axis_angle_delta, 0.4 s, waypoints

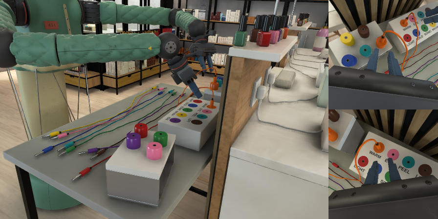R 984 54 133, 37 45 -81, 77 -63 0, 24. L 898 274 173, 57 -32 -76, -50 -87 -1, 24. Camera 1424 -696 425, -57 72 -39, 77 63 4

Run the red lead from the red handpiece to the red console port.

right position: -1.7 -10.6 2.0; rotation: -0.69 0.45 0.57 23.3
left position: -2.6 0.2 -0.9; rotation: 0.49 0.64 -0.59 27.8
